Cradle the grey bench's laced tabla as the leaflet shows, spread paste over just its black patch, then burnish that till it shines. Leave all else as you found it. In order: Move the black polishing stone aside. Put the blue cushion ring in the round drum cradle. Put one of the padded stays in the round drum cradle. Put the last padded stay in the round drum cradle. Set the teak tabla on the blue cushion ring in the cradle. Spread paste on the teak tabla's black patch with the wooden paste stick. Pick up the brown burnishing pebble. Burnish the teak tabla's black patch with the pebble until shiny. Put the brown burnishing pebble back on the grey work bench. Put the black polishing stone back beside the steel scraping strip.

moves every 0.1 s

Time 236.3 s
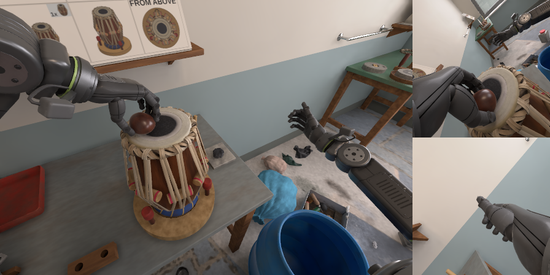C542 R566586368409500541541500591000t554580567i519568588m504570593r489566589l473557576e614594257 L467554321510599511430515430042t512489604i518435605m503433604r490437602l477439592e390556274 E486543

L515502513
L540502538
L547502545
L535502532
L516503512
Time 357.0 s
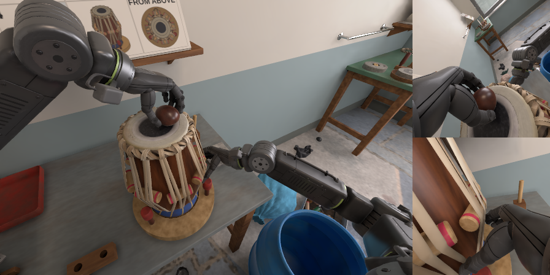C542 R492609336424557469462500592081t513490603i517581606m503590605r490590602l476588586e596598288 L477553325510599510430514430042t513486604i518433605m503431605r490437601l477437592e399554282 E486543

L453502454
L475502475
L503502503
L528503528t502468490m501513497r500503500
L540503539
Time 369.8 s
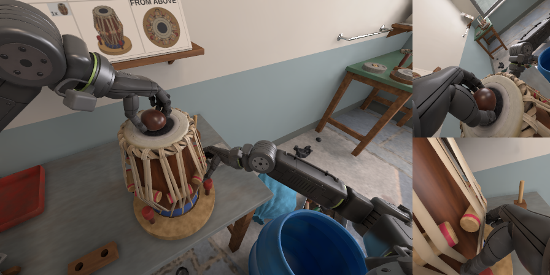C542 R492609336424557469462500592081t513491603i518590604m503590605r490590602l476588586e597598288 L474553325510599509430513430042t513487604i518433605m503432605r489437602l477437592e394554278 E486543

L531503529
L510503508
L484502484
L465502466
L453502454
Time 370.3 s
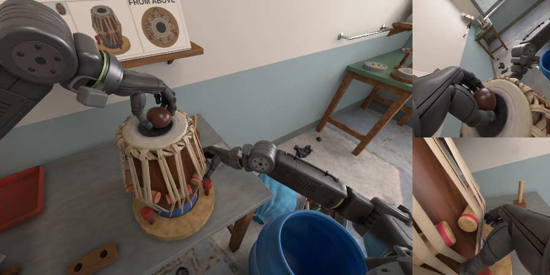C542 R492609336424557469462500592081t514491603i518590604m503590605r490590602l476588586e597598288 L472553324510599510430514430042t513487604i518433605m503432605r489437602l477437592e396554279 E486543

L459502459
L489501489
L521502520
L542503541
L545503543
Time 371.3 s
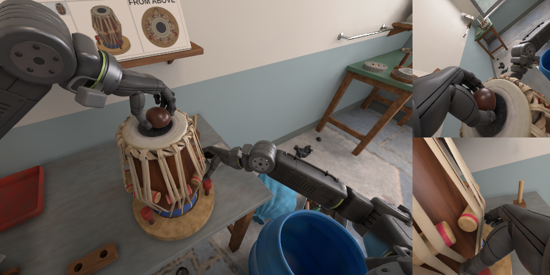C542 R492609336424557469462500592081t514491603i518590604m503590605r490590602l476588586e597598288 L472553323510599510430514430042t512487604i518433605m503432605r489437602l477437592e396554279 E486543

L461502461
L491502490
L522502521
L542502542
L545503543
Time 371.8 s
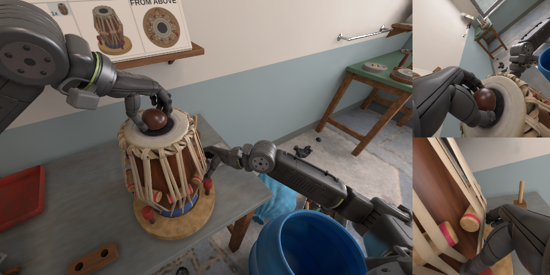C542 R492609336424557469462500592081t513492603i518590604m503590605r490590602l476588586e597598288 L472553324510599509430514430042t512487604i518433605m503432605r489437602l477437592e395554278 E486543

L529503526
L507502505t501467490i499517497m502511499
L484502484
L473502473
L476502476
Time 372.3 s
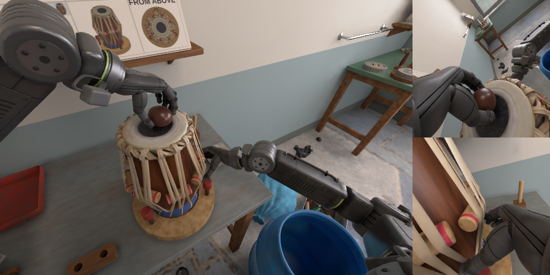C542 R492609336424557469462500592081t514491603i518590604m503590605r490590602l476588586e597598288 L474553325510599510430514430042t512486604i518433605m504431606r489436602l477437592e397554280 E486543

L486502486
Li499519497m500513497
hold
hold
hold
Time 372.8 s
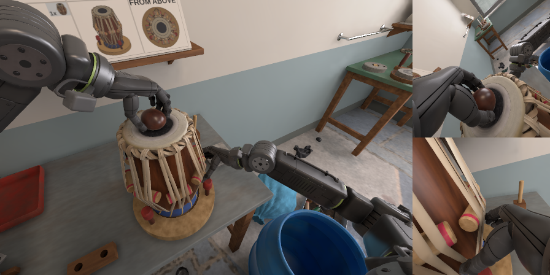C542 R492609336424557469462500592081t514492603i518590604m503590605r490590602l476588586e597598288 L472553323510599510430514430042t512486604i518433606m503431605r489436602l477437592e394554277 E486543

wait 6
Lt503468490
hold
hold
hold
hold
Rt502503500
hold
hold
hold
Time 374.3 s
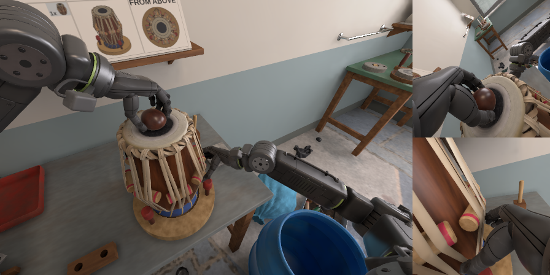C542 R492609336424557469462500592081t514492603i518590604m503590605r490590602l476588586e597598288 L472553323510599510430514430042t512486604i518433606m503431605r489436602l477437592e394554277 E486543

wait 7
Rt502502501
hold
hold
hold
hold
hold
hold
Rt501502500
hold
hold
hold
Lt504468490i498519496
hold
hold
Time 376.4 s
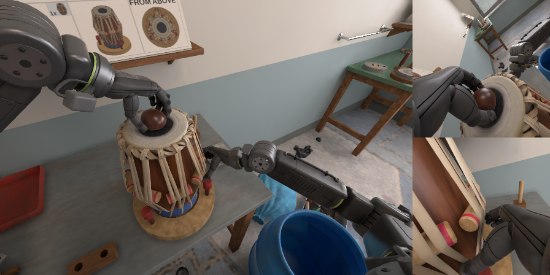C542 R492609336424557469462500592081t513492603i518590604m503590605r490590602l476588586e597598288 L472553323510599510430514430042t514486604i517433605m503431605r489437602l477437592e394554277 E486543

hold
hold
hold
Lt500468490
hold
hold
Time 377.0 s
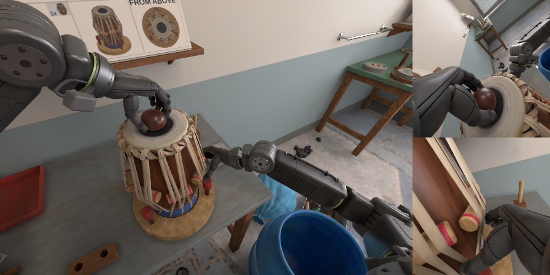C542 R492609336424557469462500592081t513492603i518590604m503590605r490590602l476588586e597598288 L472553323510599510430514430042t514486604i517433605m503432605r489437602l477437592e394554277 E486543

R501500500
R504500500
hold
Rt501501501
Rt499498501
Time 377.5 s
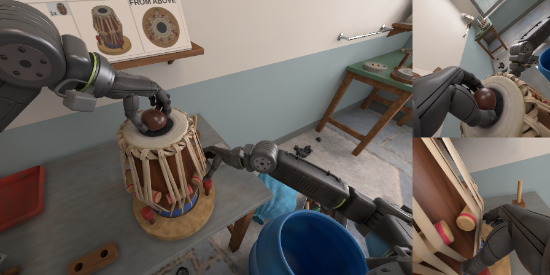C542 R493609336424557469462500593081t514494603i518590604m503590605r490590602l476588586e598597288 L472553323510599510430514430042t514486604i517433605m503432605r489437602l477437592e394554277 E486543

R500499499t498497501
hold
Rt499498499 L500502499t499468490m502512498
Rt500499500 L512502511
L527502526
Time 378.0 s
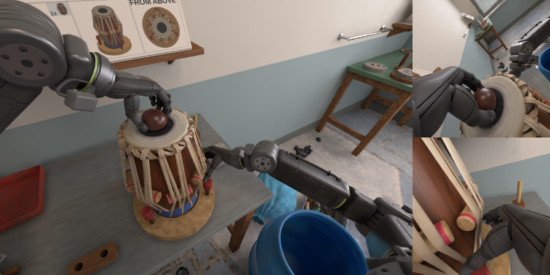C542 R494609336424557469462500593081t513489603i518590604m503590605r490590602l476588586e598597288 L473553324510599510430514430042t513487604i517433605m503432605r489437602l477437592e395554278 E486543

hold
L508503507
L483502482
L464502464
L458502458
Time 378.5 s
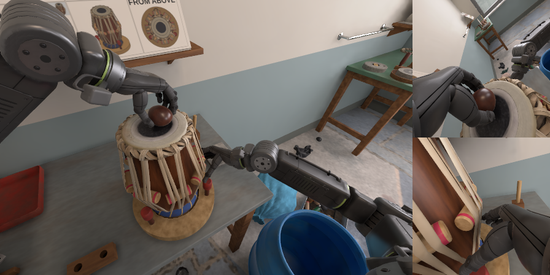C542 R493609336424557469462500593081t513490603i518590604m503590605r490590602l476588586e598597287 L473553325510599510430514430042t511487604i517433605m504431605r489436602l477437592e395554278 E486543

L462502463
L488502488
L517502516
L539502538
L548503546
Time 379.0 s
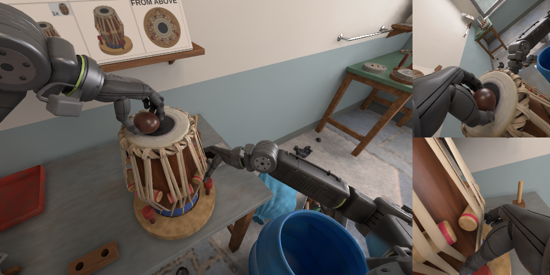C542 R494609336424557469462500593081t513490603i518590604m503590605r490590602l476588586e599597288 L469553321510599510430514430042t511487604i517433605m504432605r489437602l477437592e394554277 E486543

L533503530
L509502505t503467490i499517497
L481502480
L463502463
L458502459
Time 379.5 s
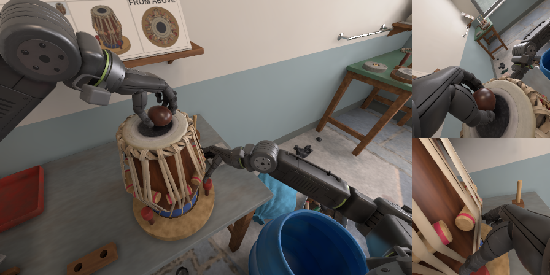C542 R493609336424557469462500593081t513490603i518590604m503590605r490590602l476588586e598597287 L473553325510599510430514430042t512487604i517433605m504431605r489436602l477437592e395554278 E486543

L464502464
L489502489
L517502516
L539502538
L548502546
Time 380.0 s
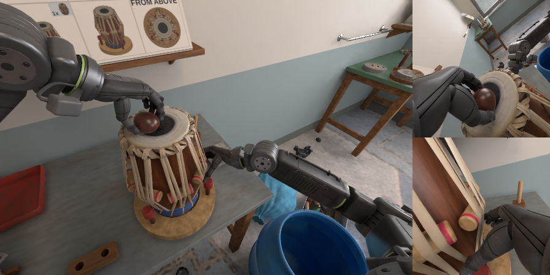C542 R494609336424557469462500593081t513490603i518590604m503590605r490590602l476588586e599597288 L469553321510599510430514430042t512487604i517433605m504432605r489437602l477437592e394554277 E486543

L533503530
L508503505
L481502479
L463502462
L458502458
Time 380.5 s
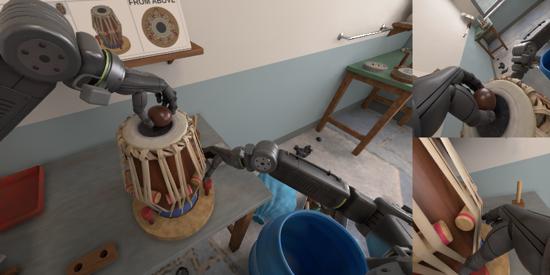C542 R493609336424557469462500593081t513490603i518590604m503590605r490590602l476588586e598597287 L473553325510599510430514430042t512487604i517433605m504431605r489437602l477437592e395554278 E486543

L464502464
L489502489
L518502517
L539502538
L548502547
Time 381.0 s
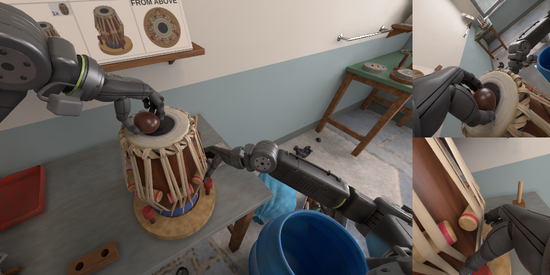C542 R494609336424557469462500593081t513490603i518590604m503590605r490590602l476588586e599597288 L471553323510599509430514430042t513487604i517433605m504432605r489437602l477437592e394554277 E486543

L532503530
L508503505
L480502478
L462502462
L458502458
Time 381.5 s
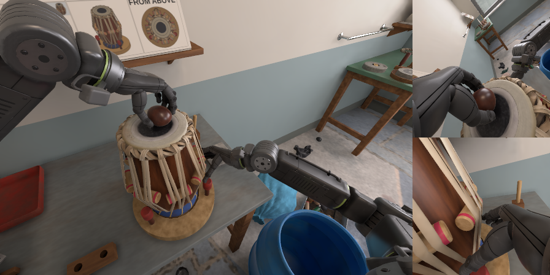C542 R493609336424557469462500593081t513490603i518590604m503590605r490590602l476588586e598597287 L473553325510599510430514430042t513487604i517433605m504431605r489437602l477437592e395554278 E486543

L465502465t503468490i500518497m500513498r501504500
L490502490
L518502517
L539502538
L548503546
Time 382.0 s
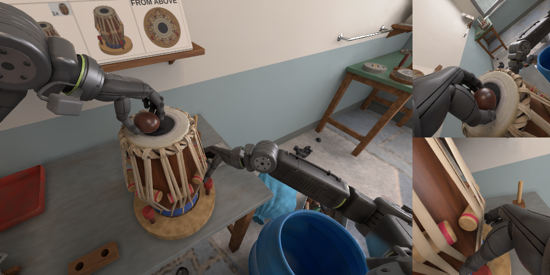C542 R494609336424557469462500593081t513490603i518590604m503590605r490590602l476588586e599597288 L471553324510599509430514430042t514487604i518433606m503432606r490437602l477437592e394554277 E486543

L533503530m500511497r501505499
L508502505
L480502479
L462502462
L458502458t500468489m501512497
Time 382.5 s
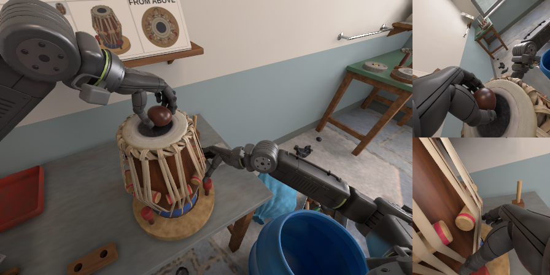C542 R493609336424557469462500593081t513490603i518590604m503590605r490590602l476588586e598597287 L473553325510599510430514430042t514487604i518433606m502432605r490437602l477437592e395554278 E486543

L464502464
L490502489
L518502517
L540502538
L548502546
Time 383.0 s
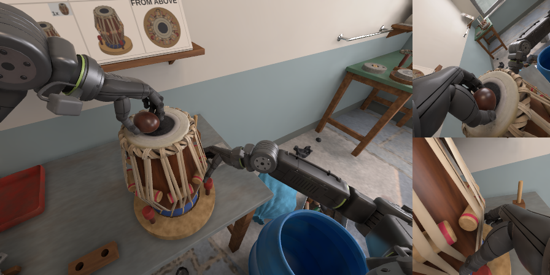C542 R494609336424557469462500593081t513490603i518590604m503590605r490590602l476588586e599597288 L471553324510599509430514430042t514487604i518433606m503432605r490438602l477437592e394554277 E486543

L532503530
L507502505
L480502479t499467490m501511498r501504499
L462502462
L458502458
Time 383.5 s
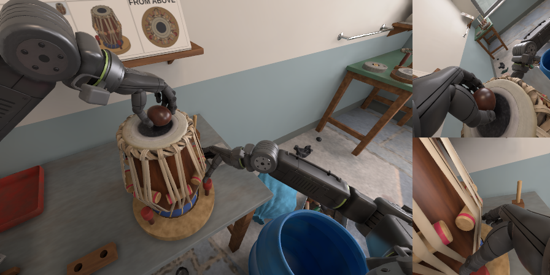C542 R493609336424557469462500593081t513490603i518590604m503590605r490590602l476588586e598597287 L473553325510599510430514430042t512487604i518433606m503431605r490436602l477437592e395554278 E486543

L464502464
L490502489
L518502517
L540502538
L548502546
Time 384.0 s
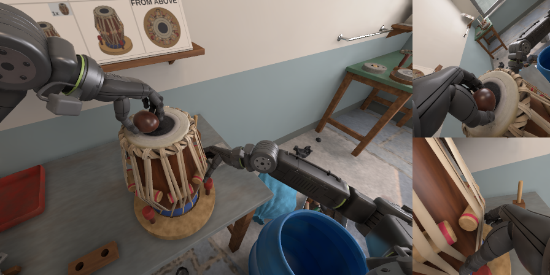C542 R494609336424557469462500593081t513490603i518590604m503590605r490590602l476588586e599597288 L471553324510599509430514430042t511487604i518434606m503432605r490436602l477437592e394554277 E486543

L532503530
L508502506t503467490r501504500
L480502479
L463502463
L458502458
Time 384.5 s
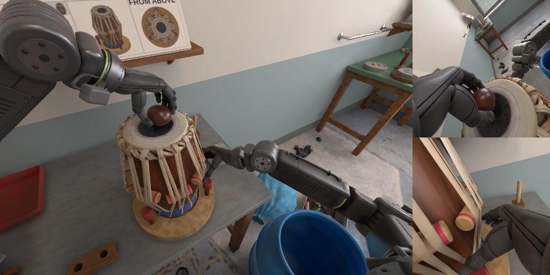C542 R493609336424557469462500593081t513490603i518590604m503590605r490590602l476588586e598597287 L473553325510599510430514430042t511486604i518433606m503431605r490436602l477437592e395554278 E486543

L464502464
L489502489
L517502517
L539502538
L548502546
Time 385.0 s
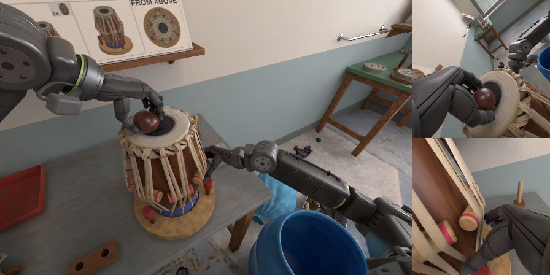C542 R494609336424557469462500593081t513490603i518590604m503590605r490590602l476588586e599597288 L471553324510599509430514430042t512487604i518433606m503431605r490436602l477437592e394555277 E486543

L533502530
L508502505t504468490r501505499
L481502479
L463502463
L458502458
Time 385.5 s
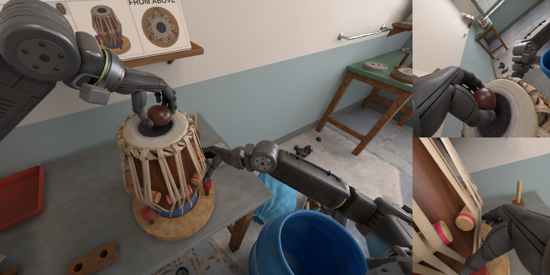C542 R493609336424557469462500593081t513490603i518590604m503590605r490590602l476588586e598597287 L474553327510599510430514430042t513486604i518433606m503431605r490436602l477437592e395554278 E486543

L463502464
L488502488
L515502515
L526502524
L520502518
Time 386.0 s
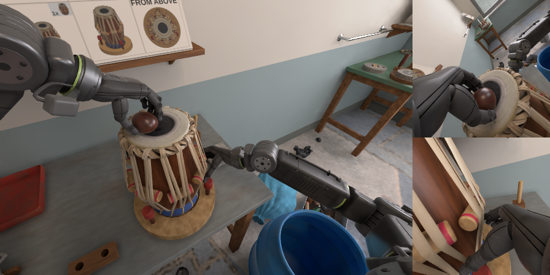C542 R494609336424557469462500593081t513490603i518590604m503590605r490590602l476588586e598597288 L469553323510599510430514430042t515487604i518433606m503432605r490437602l477437592e393555276 E486543

hold
Lt500468490i499518496
hold
L502502500
L514502513
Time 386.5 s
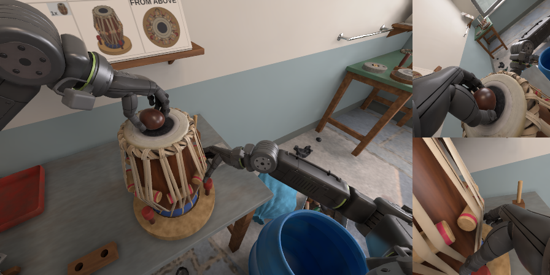C542 R494609336424557469462500593081t513490603i518590604m503590605r490590602l476588586e598597288 L471553324510599510430514430042t514487604i518433605m503432605r490437602l477437592e394554277 E486543

L529502527
L527502525
L512502510
L487502485
L466502466
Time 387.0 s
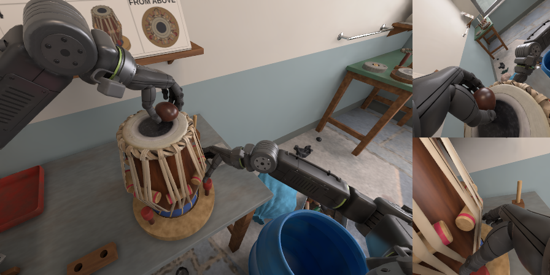C542 R493609336424557469462500593081t513490603i518590604m503590605r490590602l476588586e598597287 L477553330510599509430513430042t514486604i518433605m503431605r490437602l477437592e399553282 E486543

L457502457t499468490m501512497
L458502459500500500500
L483502483
L513502513
L538502536
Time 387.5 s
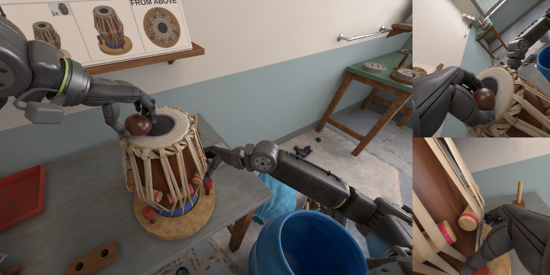C542 R494609336424557469462500593081t513490603i518590604m503590605r490590602l476588586e599597288 L467553320510599511430515430042t512487604i518433605m503432605r490436602l477437592e390556273 E486543

L548502546
L536502533
L514503511
L487502485
L467502466
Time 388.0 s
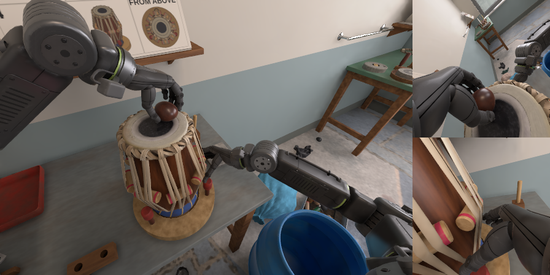C542 R493609336424557469462500593081t513490603i518590604m503590605r490590602l476588586e598597287 L477553330510599510430514430042t511487604i518433605m503431605r490436602l477437592e399554282 E486543

L457502457t503468490m501513498r500505499
L458502458
L482502482
L513502512
L538502536
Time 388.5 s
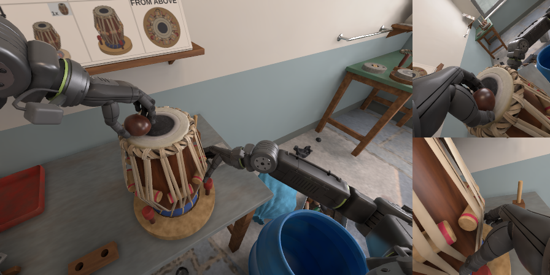C542 R494609336424557469462500593081t513490603i518590604m503590605r490590602l476588586e599597288 L467553320510599511430515430042t512487604i518434605m503432605r489436602l477437592e390556273 E486543

L548502546
L536503533
L515503512
L488502487
L467501468
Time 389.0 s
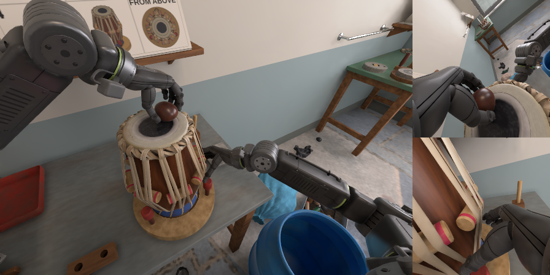C542 R493609336424557469462500593081t513490603i518590604m503590605r490590602l476588586e598597287 L477553330510599510430514430042t512487604i518433605m503431605r489436602l477437592e399554282 E486543

L457502458
L457502457t503468490
L481502480
L512502511
L537502536
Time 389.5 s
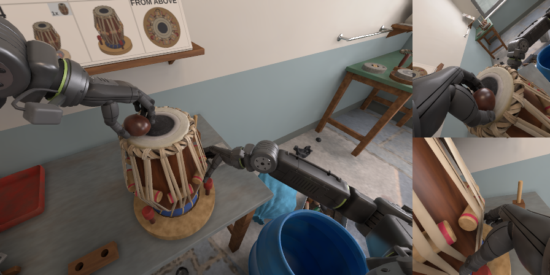C542 R494609336424557469462500593081t513490603i518590604m503590605r490590602l476588586e599597288 L466553320510599511430515430042t513487604i518434605m503432605r489437602l477437592e390556273 E486543

L548503546
L537503534
L516502513
L489502487
L468501468
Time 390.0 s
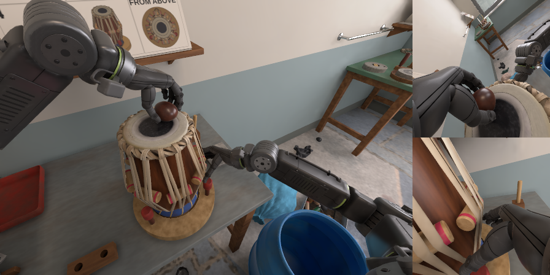C542 R493609336424557469462500593081t513490603i518590604m503590605r490590602l476588586e598597287 L477553330510599510430514430042t513487604i518433605m503432605r489437602l477437592e399554282 E486543

L457502457
L456502456
L480502480
L511502511
L537502536
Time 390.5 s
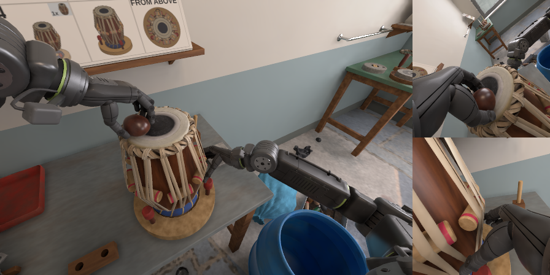C542 R494609336424557469462500593081t513490603i518590604m503590605r490590602l476588586e599597288 L465553319510599511430515430042t513487604i518434605m503432605r489437602l477437592e390556273 E486543

L548502546
L537503534
L518503514
L490502488
L469502469
